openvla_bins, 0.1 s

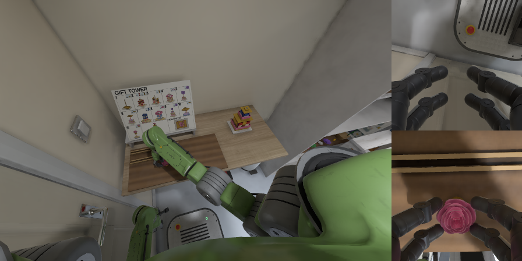R -176 178 755, 0 60 80, 97 -19 14, 31, tips 19 -23 146, 18 24 146, -18 23 146, -18 -24 146. L -225 524 770, 0 60 80, 43 73 -54, 21, tips 18 18 146, 18 -18 147, -18 -18 147, -18 18 147. Base. Head -14 53. Camera 1621, 0 -60 -80

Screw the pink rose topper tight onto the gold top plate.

128 124 122 128 128 128 31 128 128 128 128 128 128 128 128 128 128 128 128 128 128 128 128 128 128 42 128 128 128 128 128 128 128 128 128 128 128 128 128 128 128 128 128
